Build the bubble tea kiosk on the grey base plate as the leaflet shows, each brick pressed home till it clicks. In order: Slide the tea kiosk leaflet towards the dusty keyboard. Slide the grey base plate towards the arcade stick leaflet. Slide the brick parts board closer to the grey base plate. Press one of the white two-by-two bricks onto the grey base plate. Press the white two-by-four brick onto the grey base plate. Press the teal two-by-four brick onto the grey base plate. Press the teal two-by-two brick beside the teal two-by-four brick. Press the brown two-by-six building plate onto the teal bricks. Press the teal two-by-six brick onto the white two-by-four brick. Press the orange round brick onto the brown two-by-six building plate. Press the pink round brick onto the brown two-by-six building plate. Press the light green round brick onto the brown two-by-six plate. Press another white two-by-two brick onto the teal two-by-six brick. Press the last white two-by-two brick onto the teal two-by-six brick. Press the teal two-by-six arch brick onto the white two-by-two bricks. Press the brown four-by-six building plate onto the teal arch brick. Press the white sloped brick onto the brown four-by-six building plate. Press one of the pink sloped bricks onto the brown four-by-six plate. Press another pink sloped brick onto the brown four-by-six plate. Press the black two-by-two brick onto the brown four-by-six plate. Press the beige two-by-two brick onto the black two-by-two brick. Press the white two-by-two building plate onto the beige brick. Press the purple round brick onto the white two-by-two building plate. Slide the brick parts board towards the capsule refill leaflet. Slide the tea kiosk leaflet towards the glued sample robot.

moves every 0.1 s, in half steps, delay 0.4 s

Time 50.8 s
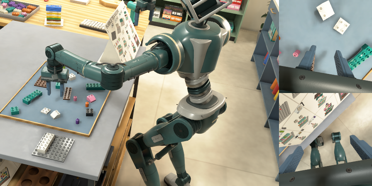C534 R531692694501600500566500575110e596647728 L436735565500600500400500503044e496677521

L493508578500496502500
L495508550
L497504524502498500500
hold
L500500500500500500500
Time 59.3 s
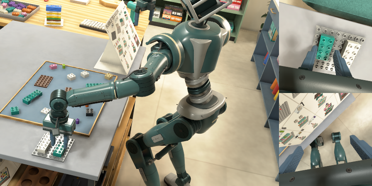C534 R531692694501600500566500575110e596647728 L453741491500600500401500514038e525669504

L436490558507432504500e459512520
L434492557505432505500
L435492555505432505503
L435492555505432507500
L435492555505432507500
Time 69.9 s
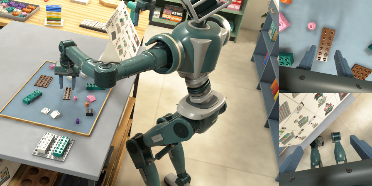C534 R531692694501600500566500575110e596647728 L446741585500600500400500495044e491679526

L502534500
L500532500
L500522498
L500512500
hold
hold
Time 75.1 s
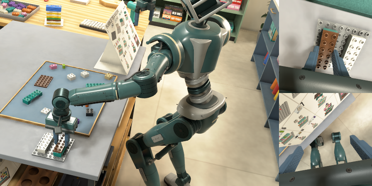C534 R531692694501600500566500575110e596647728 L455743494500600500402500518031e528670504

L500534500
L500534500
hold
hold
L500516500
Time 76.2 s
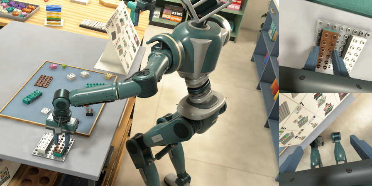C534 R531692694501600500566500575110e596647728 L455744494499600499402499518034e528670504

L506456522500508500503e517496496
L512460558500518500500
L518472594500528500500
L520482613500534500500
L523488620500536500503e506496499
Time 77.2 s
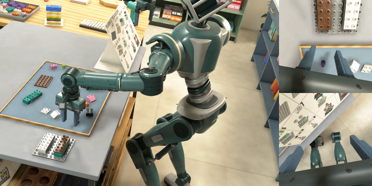C534 R531692694501600500566500575110e596647728 L460735519499600499410500544045e533667503

L522508617502536500500e443514518
L521508619502538498500e431522524
L521508619500536498500
L521510619500536500500
L522510615500536500500
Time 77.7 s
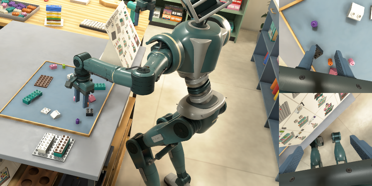C534 R531692694501600500566500575110e596647728 L467735552500600499431500573045e524668505

L522508613500534500500
L520508605502532500500
L516506577502524500500
L508504547500514500500
L505502524
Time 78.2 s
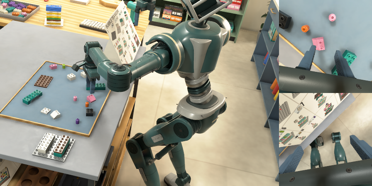C534 R531692694501600500566500575110e596647728 L474737585500600499461501592045e502675516

hold
hold
hold
L500516498
L502530498
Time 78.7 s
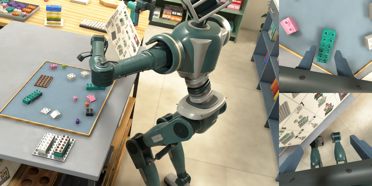C534 R531692694501600500566500575110e596647728 L478739603500600499479501598045e488681529

L502534498
L500530500
L500522500
L500512500
hold
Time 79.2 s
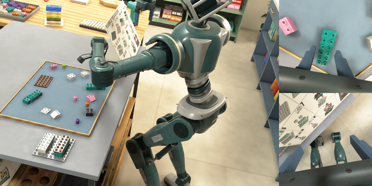C534 R531692694501600500566500575110e596647728 L478742603500600500479500598045e488681529

hold
L500500500500500500475
hold
hold
hold
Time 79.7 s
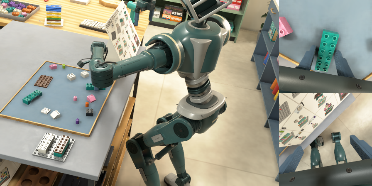C534 R531692694501600500566500575110e596647728 L478747603500600500479500598045e488682530

hold
hold
L500478498
L497456493500498500500
L487452464500490500500
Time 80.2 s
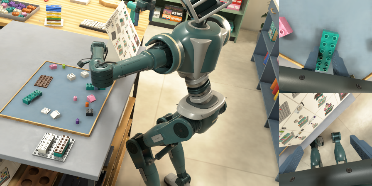C534 R531692694501600500566500575110e596647728 L478747603500600500479500598030e488682530

L478462432500480500500
L469476409502472500500
L465486398500468500500e570476440
L464490392498466498500e570478450
L464492394500466500500e566480459
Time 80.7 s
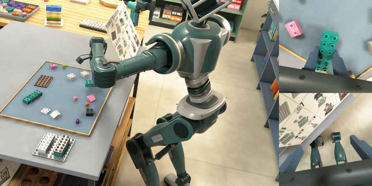C534 R531692694501600500566500575110e596647728 L476739598500600500473500596030e490680526

L464492394500466500500
L464490394500466500500
L463492396498468500500
L462492393498468500500
L464494394500466500500e527498489
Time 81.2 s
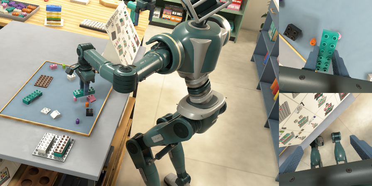C534 R531692694501600500566500575110e596647728 L466735570500600500445500583030e510672511

L464496394500466502500
L463498396500468502500
L464500394498466500500
L464504394498466500500
L463510398500468502500e485512505
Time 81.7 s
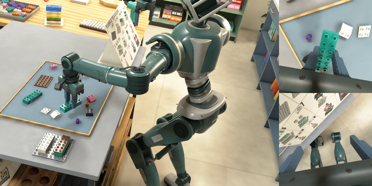C534 R531692694501600500566500575110e596647728 L455733540501600501421500562030e521669506

L462514400500468502500
L465518406498470500500
L475524429498478500500
L483526455498486502500
L490516479
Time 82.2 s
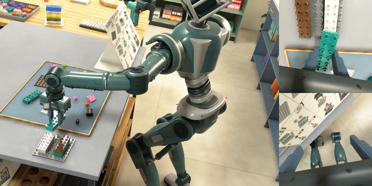C534 R531692694501600500566500575110e596647728 L445734510500600501406500533030e520669506

hold
L500500500500500500500
hold
hold
L502504500
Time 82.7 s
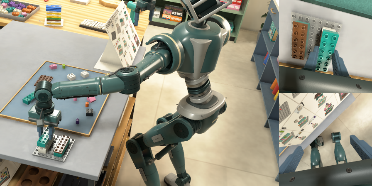C534 R531692694501600500566500575110e596647728 L439739496500600500402500519030e513672509

L504508501
L502510500
L500510500
L500508502
L500506502
L500504500
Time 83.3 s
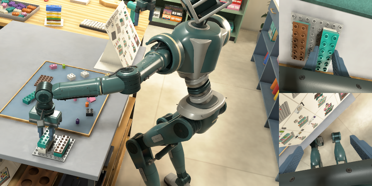C534 R531692694501600500566500575110e596647728 L440740496500600500402500519030e513672509

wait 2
L500508500
L500514500
L500520500
L500526500
L500530500
L500536500
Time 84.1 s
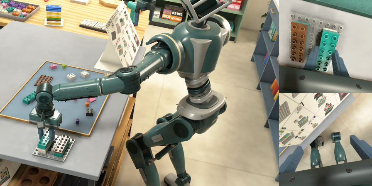C534 R531692694501600500566500575110e596647728 L440742496500600500402500519030e513672509

hold
hold
hold
L500534500499500496500
L500536500497500493500
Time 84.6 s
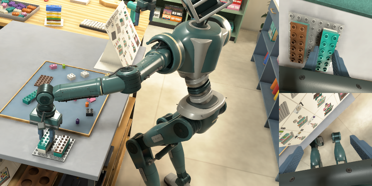C534 R532692694500600500566500575110e596647728 L440743496499600500402499518030e512672509

hold
L500536500
hold
hold
L500518500
L500504500499500496510
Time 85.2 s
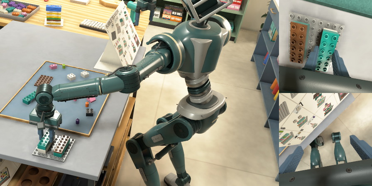C534 R532692694500600499566500575110e596647728 L440743496500600499402500518030e511673510

L500502500498500498508
hold
L502496500
L500494500
L500478502
L504458509500500500496e514498493
L520454539
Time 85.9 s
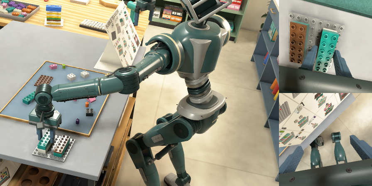C534 R531692694501600500566500575110e596647728 L440743496501600499402501518038e512672510

L534462571502500500497
L542476589
L544490598e537488488
L545500604e526496491
L547506604e520498494
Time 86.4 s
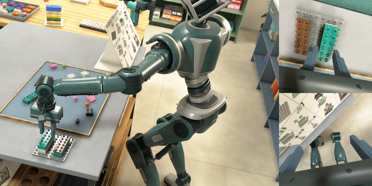C534 R531692694501600500566500575110e596647728 L442735500501600499402501518034e516671508

L547510602e509496498
L547514604e500498500
L547518604e491502502
L545520602502500500500
L542518597
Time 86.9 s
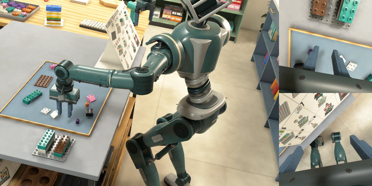C534 R531692694501600500566500575110e596647728 L454732527500600499402501519031e525668505

L539514586
L527512563
L516508538
L508504518
hold
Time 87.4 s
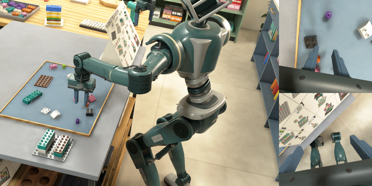C534 R531692694501600500566500575110e596647728 L467737555500600500402500518031e522668506

L500500500
hold
L500502500
L500516500
L500530500
L500534500
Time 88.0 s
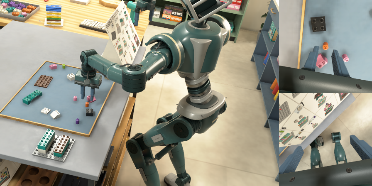C534 R531692694501600500566500575110e596647728 L472738565500600500402500519031e518668507

L500532500500500502500e493508503
L500522500
L500512500
hold
hold
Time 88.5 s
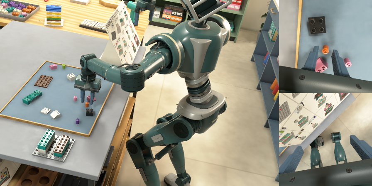C534 R531692694501600500566500575110e596647728 L472745565500600500402500518031e516668508

L500500500500500500475
hold
hold
hold
hold
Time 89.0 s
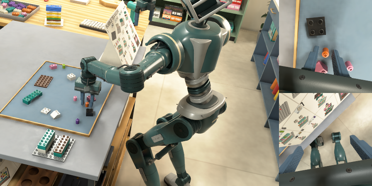C534 R531692694501600500566500575110e596647728 L472747565500600500402500519031e516669508

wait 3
L500480500
L499458496
L495454468
L489458436500500498500
L486470413e555492481
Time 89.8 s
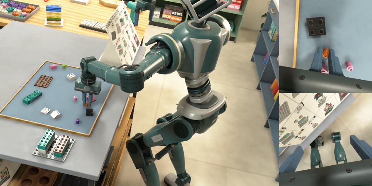C534 R531692694501600500566500575110e596647728 L472747565500600500402500518014e516669508

L483480400
L482486396
L480486395
L480486395e526500495
L482488394e519506496
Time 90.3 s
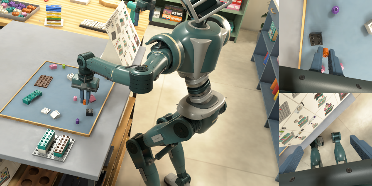C534 R531692694501600500566500575110e596647728 L469736553500600500402500519014e526667504

L482492396
L480494395500500500500
L480498393
L482504396
L481512400e475514503
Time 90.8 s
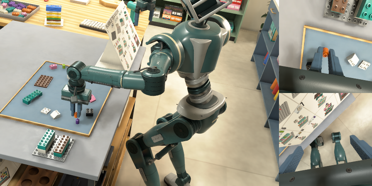C534 R531692694501600500566500575110e596647728 L464732523500600500402500519014e535666502

L480520406e472524504
L484526431e472522504
L491528457e479514504
L496518481e491506502
Le496498501
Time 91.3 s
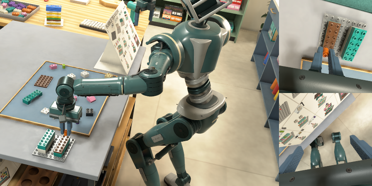C534 R531692694501600500566500575110e596647728 L458733494501600501402500519014e532668503

hold
hold
hold
hold
L498504502
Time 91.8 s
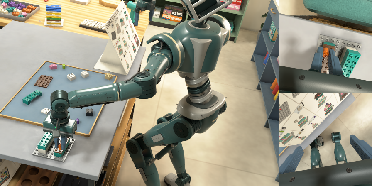C534 R531692694501600500566500575110e596647729 L456738483500600500402500519014e527671504

L498506502502500502500
L498506500
L500506500
L500508500
L500508500
L500508500
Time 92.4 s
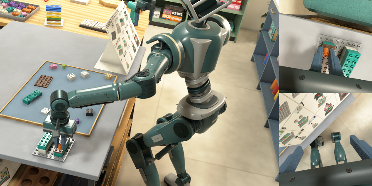C534 R531692694501600500566500575110e596647728 L456738483500600500402500519014e527671504

L500508500
L500512500
L500516500
hold
hold
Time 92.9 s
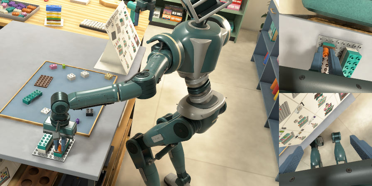C534 R531692694501600500566500575110e596647728 L456740483499600500402499519014e527671504

L500510500
L500504500
L500502500
L500502498
hold
L500504498
L500508498
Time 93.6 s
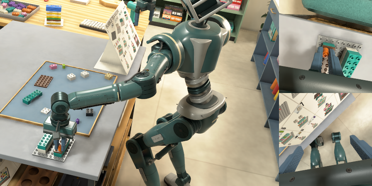C534 R531692694501600500566500575110e596647728 L456740483499600500402499519014e527671504

L500510498
L500514498
L500518498
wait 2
L500510498
L500504498
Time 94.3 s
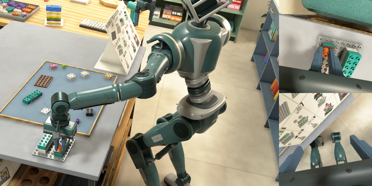C534 R531692694501600500566500575110e596647728 L456740483499600500402499519014e527671504

L500502498
L501502496
hold
L500502500
L498504500
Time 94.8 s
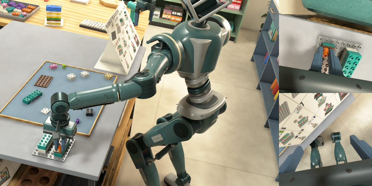C534 R531692694501600500566500575110e596647728 L456740483499600501402499519014e527671504

L498508500
L500512500
L500512500
hold
hold
L500506500
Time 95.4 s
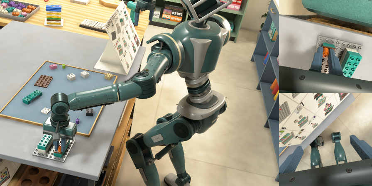C534 R531692694501600500566500575110e596647728 L456741483499600500402499519014e527671504

L500502500500500500510
L500502500500500500508
hold
hold
L500494502
L499476504
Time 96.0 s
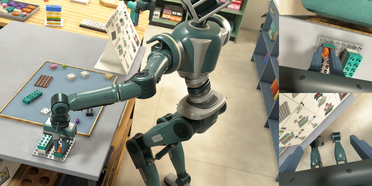C534 R531692694501600500566500575110e596647728 L456741483499600500402499519021e527671504

L500456510500500500503e509494498
L500454545
L500462584500500500503
L502474605
L502486613500500498500
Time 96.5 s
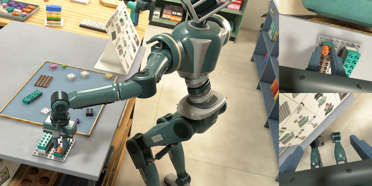C534 R531692694501600500566500575110e596647728 L456738483499600500402499519022e527670504

L501498617e496500501
L499504616
L499510616
L500514615
L500516615500500500500
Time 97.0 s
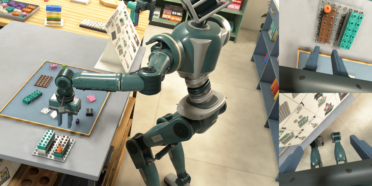C534 R531692694501600500566500575110e596647728 L456730508499600500402500519028e531666503

L502518615e450516516
L500518613
L500518613
L501518609
L501516600
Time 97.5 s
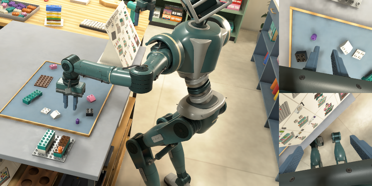C534 R531692694501600500566500575110e596647728 L457733541500600500402500519028e524667505

L500512574
L501508543
L500502520
hold
hold
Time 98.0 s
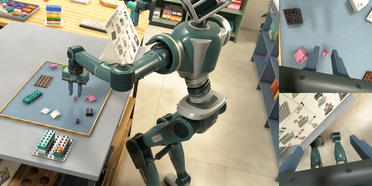C534 R531692694501600500566500575110e596647728 L457738570500600500402500519028e507672512

hold
L498516500
L496532499
L498536500
L500532500498500500500
L500520500
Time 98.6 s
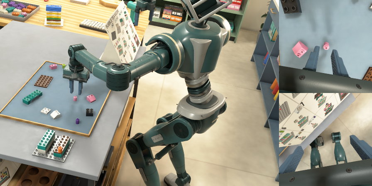C534 R531692694501600500566500575110e596647728 L457739574500600501402499518028e503674515

L500512500
L500506500
hold
hold
L500500500500500500478
